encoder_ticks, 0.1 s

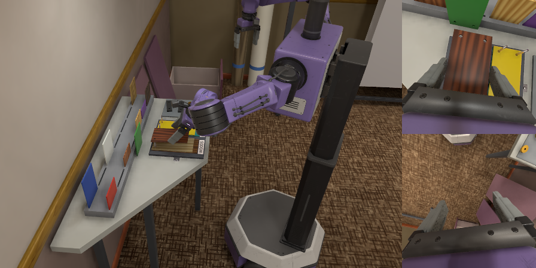R joints 156 73 34 129 75 105 -128, 383 -291 257, 0 0 -100, 62 79 0, 94. L joints 95 69 54 133 -125 -85 -50, 454 285 76, 55 23 -80, 38 -92 0, 88. Torso joints 775. Base. Camera -114 1199 935, 34 -70 -63, -89 -45 2
3827,2874,2432,3516,2902,3241,593,94,3134,2830,2665,3561,626,1080,1474,88,775,0,0,2048

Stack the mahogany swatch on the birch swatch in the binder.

3825,2875,2432,3517,2901,3238,594,94,3084,2819,2682,3540,589,1091,1485,80,776,0,0,2048
